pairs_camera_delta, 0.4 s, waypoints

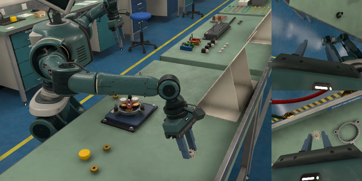R 160 180 831, 32 91 26, -59 41 -69, 32. L -91 -299 1621, 25 89 38, -38 45 -81, 61. Base. Camera 669, -6 -88 -46

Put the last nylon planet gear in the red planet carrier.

R: position x=-47 y=-46 z=+84 rotation rx=-2.1 ry=-28.5 rz=-14.1 grip=-5 | L: position x=+0 y=+0 z=+0 | base forward=+0 left=+0 turn_left=+0.0
